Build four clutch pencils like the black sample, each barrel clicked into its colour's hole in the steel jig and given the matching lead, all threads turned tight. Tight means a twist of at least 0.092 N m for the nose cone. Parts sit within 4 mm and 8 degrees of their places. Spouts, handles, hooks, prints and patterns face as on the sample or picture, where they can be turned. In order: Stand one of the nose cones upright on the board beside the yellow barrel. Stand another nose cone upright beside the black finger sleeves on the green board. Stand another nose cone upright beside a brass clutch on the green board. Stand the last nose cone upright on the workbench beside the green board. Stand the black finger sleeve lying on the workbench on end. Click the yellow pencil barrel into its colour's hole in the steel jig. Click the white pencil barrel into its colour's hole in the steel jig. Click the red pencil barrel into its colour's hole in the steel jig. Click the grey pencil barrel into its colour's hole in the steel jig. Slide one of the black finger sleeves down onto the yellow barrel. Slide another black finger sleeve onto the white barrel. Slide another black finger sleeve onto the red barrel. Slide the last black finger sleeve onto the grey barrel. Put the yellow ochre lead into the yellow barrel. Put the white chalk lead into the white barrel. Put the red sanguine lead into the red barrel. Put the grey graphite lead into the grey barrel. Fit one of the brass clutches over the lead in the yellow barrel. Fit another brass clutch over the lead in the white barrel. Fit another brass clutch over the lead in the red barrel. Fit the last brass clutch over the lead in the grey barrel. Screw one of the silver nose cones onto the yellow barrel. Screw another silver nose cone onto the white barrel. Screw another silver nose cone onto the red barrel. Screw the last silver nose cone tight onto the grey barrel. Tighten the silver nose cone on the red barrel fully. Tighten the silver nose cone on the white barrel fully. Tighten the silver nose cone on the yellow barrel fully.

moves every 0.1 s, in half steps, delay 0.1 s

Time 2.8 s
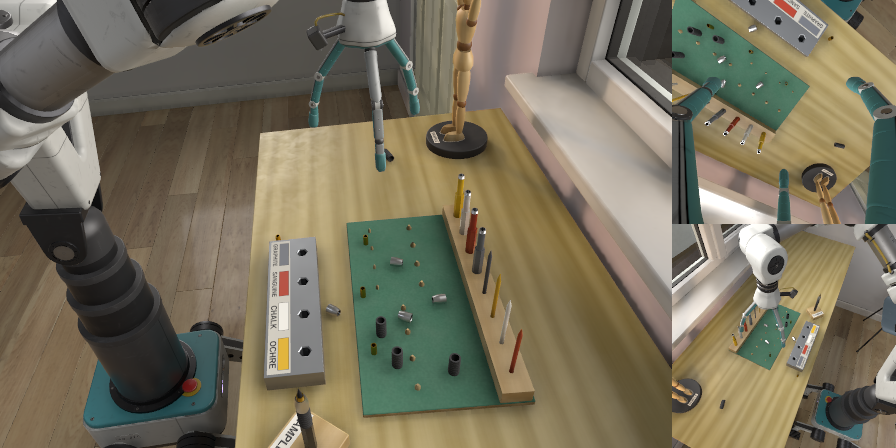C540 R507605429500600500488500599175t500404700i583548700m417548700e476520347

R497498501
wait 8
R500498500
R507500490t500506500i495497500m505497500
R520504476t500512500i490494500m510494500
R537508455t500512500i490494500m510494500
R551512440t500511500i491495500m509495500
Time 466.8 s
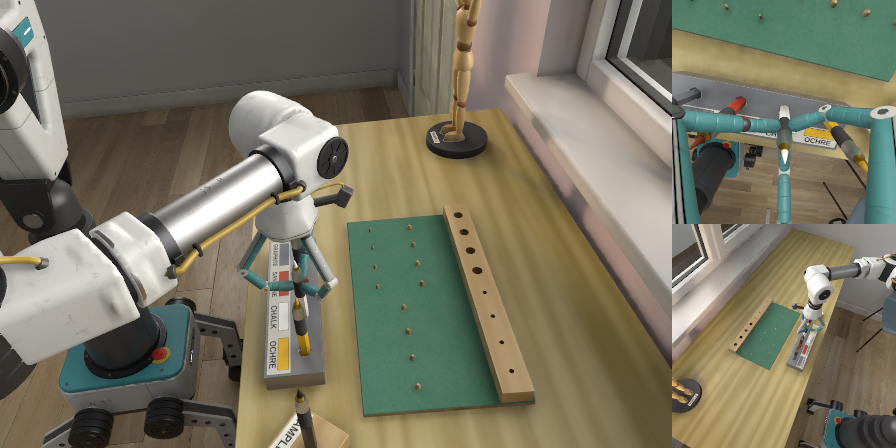C540 R477649384500600500473500404011t500489666i511506667m489507667e422575315

R498498504500534500500
R497498501500538500500i488494493
R497498501500538500500t500510494i486494491m512491492
R497500501500536500500t500511493i484494490m513490491
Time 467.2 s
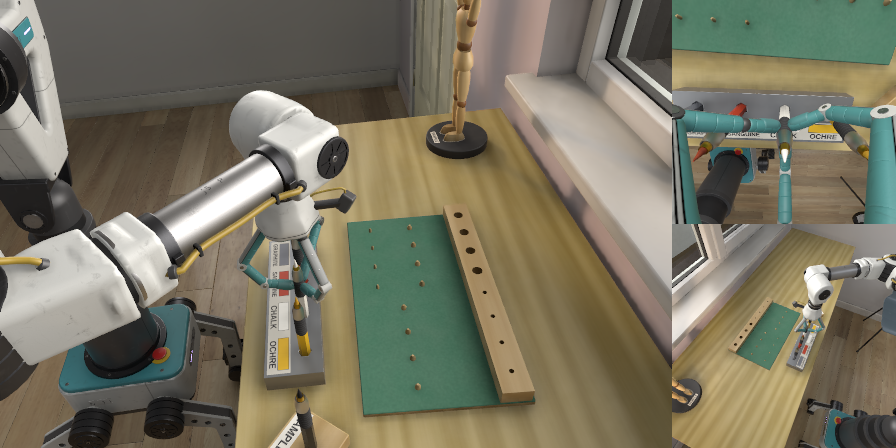C540 R477649384500600500454500411011t500489666i511505667m490508667e422575315

R497500501500526500500m513489491
Ri484495491
Rt500510494
R498498504
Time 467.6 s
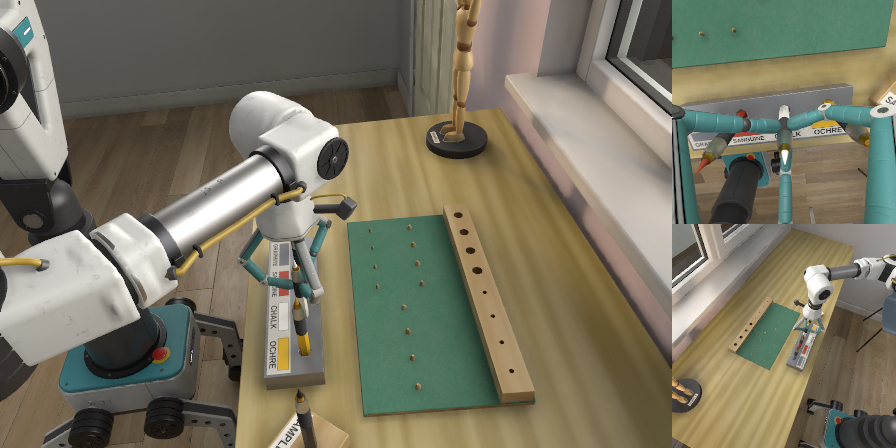C540 R477649384500600500445500417011t500490666i512504667m490508667e422575315

hold
Ri483496491m512487491
R499498502500506500500
R499498502500514500500
R497498501500518500500i482497491
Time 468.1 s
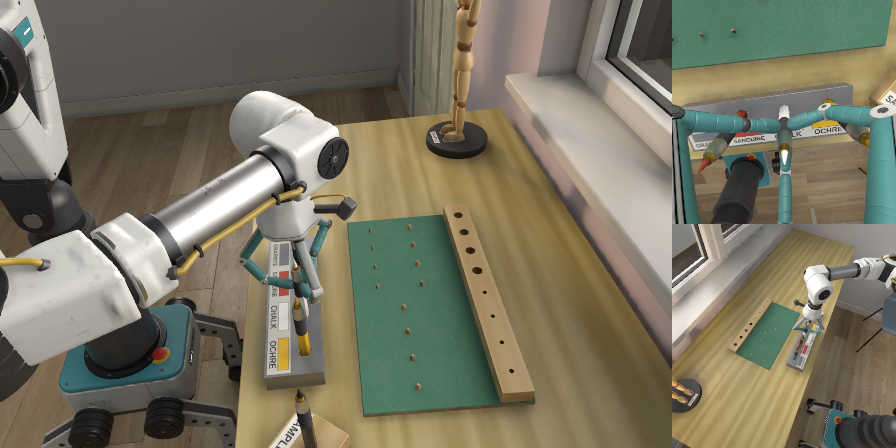C540 R477649384500600500443500418011t500490666i512504667m490508667e422575315

hold
hold
hold
R498498504
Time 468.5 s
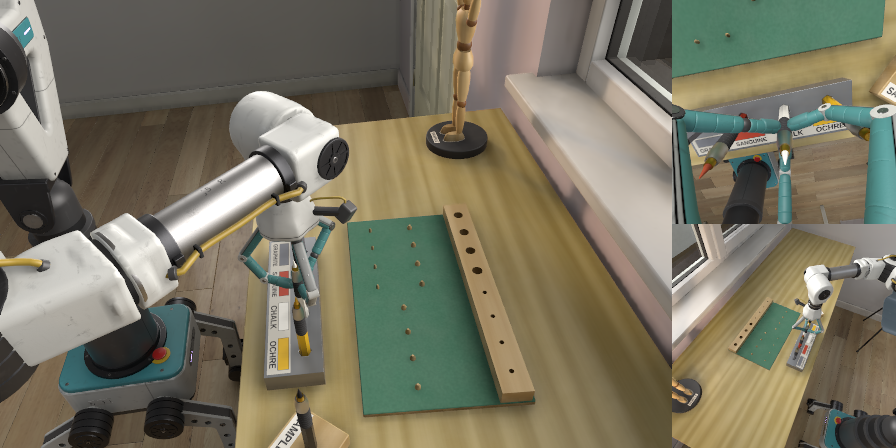C540 R477649384500600500438500421011t500490666i511505667m490508667e422575315

Ri482498491m512487491
hold
hold
Rt500505497i491498496m507493496
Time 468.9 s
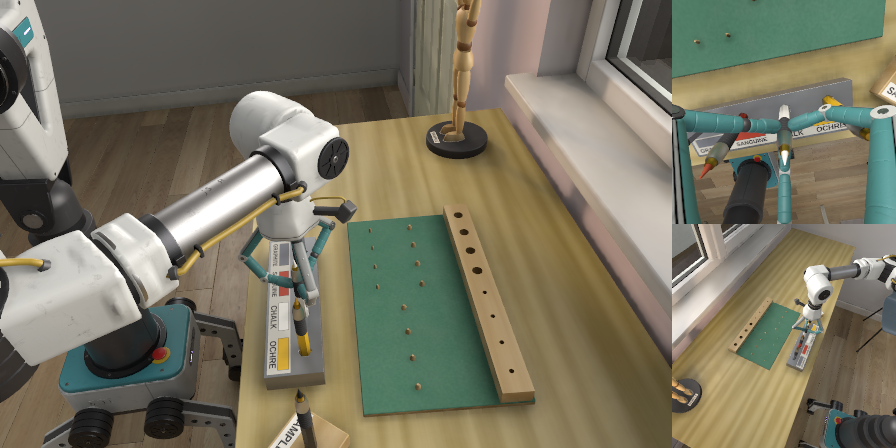C540 R477649384500600500438500421012t500489666i512505667m489508667e422575315

Rt500501500i500499500m501500500
Rt500499500i501500500m500501500
Rt500498500i502500500m499501500
Rt500498500i501501500m498500500
Rt500497500i502502500m497501500
Rt500494500i505504500m493502500
Rt500494501m495502500
Rt500495501m497501500
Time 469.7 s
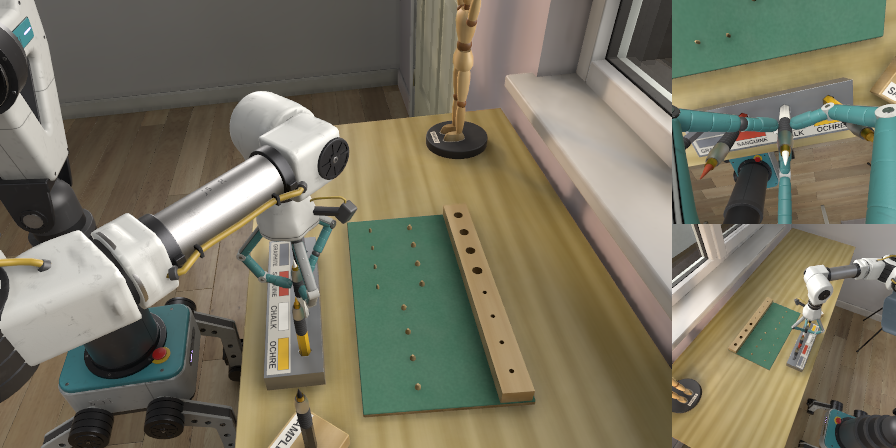C540 R477649384500600500438500422023t500483666i516508667m484510667e422575315

Ri501501500
Ri500501500
hold
R497488501t500497500i502502500m497501500
R497472501
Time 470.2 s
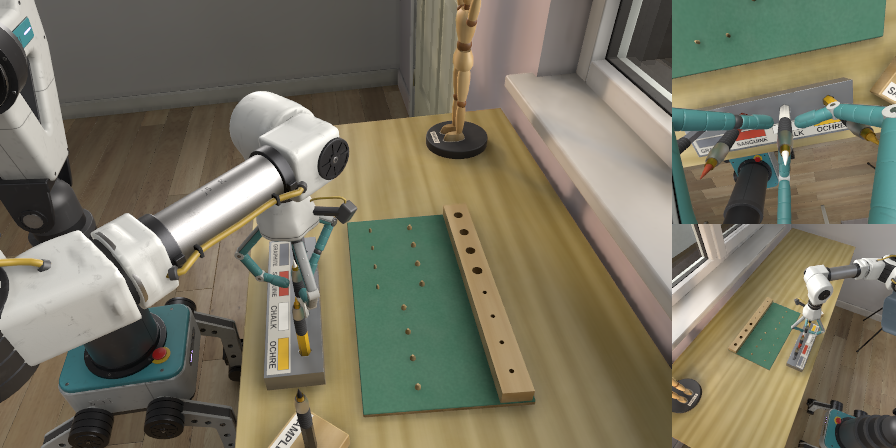C540 R477649384500600500438500422029t500479667i518510667m482511667e422575315

R499446502
R499418502
R498394504
R496376503e506464501
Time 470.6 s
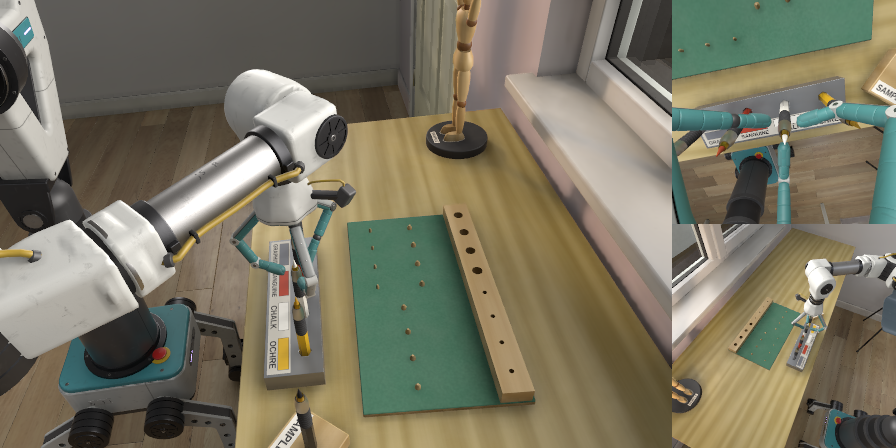C540 R477638384500600500438500422033t500477667i520512667m480512667e422572315

R496372503
R497376501
R496394503
R497416501
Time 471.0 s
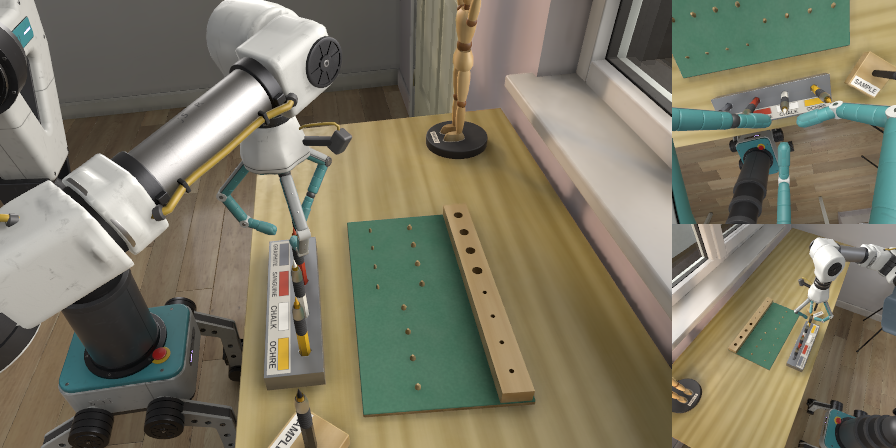C540 R477618384500600500438500422033t500477667i520512667m480512667e425567316

R496444503
hold
hold
hold
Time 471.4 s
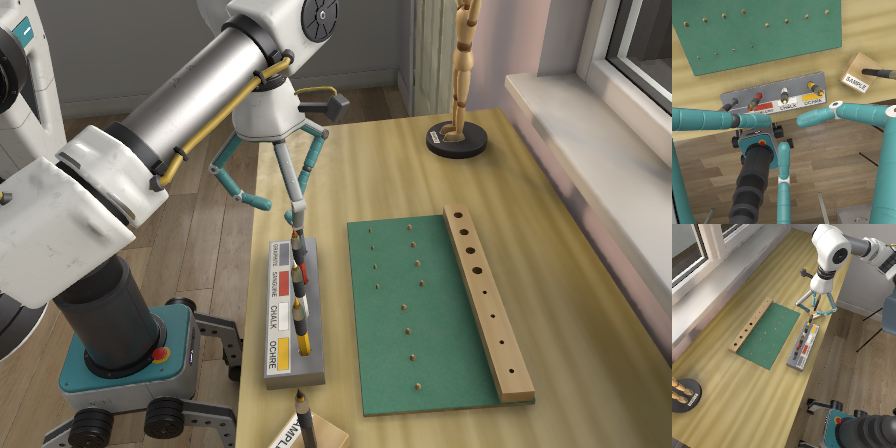C540 R477611384500600500438500422033t500477667i520512667m480512667e426565317

R497496501
hold
hold
hold
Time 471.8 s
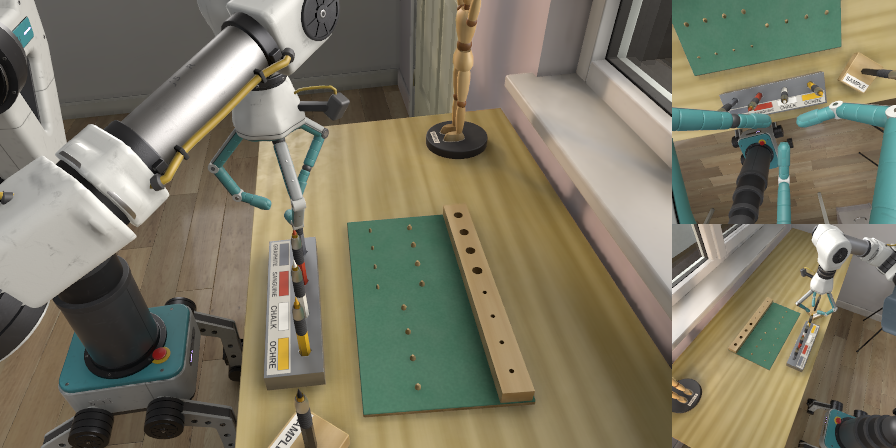C540 R477611384500600500438500422033t500477667i520512667m480512667e426565317

hold
hold
hold
hold
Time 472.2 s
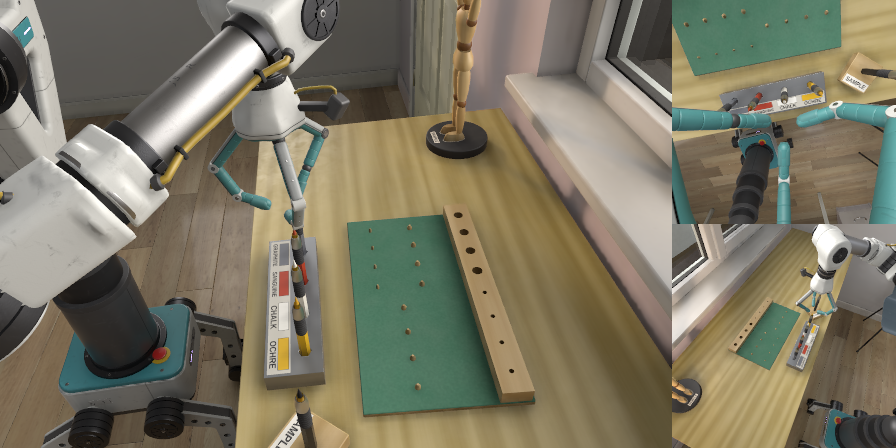C540 R477611384500600500438500422033t500477667i520512667m480512667e426565317

done
